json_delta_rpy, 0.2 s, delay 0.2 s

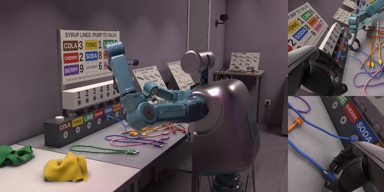R 563 -21 24, 2 0 -100, 79 62 2, 24, tips 15 27 125, 24 67 126, 6 66 126. L 426 372 289, 9 -17 -98, -57 80 -19, 25, tips 15 -27 125, 24 -67 125, 6 -67 126. Base. Camera -337 1628 520, 44 -88 -18, -89 -45 0

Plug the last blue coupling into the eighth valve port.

{"right": {"grip": 0.23, "thumb": {"thumb_x": -0.1, "thumb_y": 1.8, "thumb_z": -0.1}, "index": {"index_x": -0.5, "index_y": -1.3, "index_z": 0.0}, "middle": {"middle_x": 0.0, "middle_y": -2.0, "middle_z": 0.0}}, "left": {"grip": 0.25}}
